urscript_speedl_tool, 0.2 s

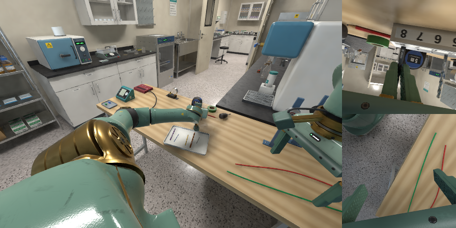R 278 274 168, 0 100 0, -5 0 100, 110. L 174 436 667, 36 41 84, -92 0 39, 7. Camera 502, 0 57 82, 100 0 0

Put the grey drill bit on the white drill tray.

speedl(in_tool([0.000, 0.000, 0.000, 0.00, 0.00, 0.00]), a=5) # right
rq_move(0) # right
speedl(in_tool([-0.001, 0.004, 0.002, 0.00, 0.00, 0.00]), a=5) # left
rq_move(246) # left
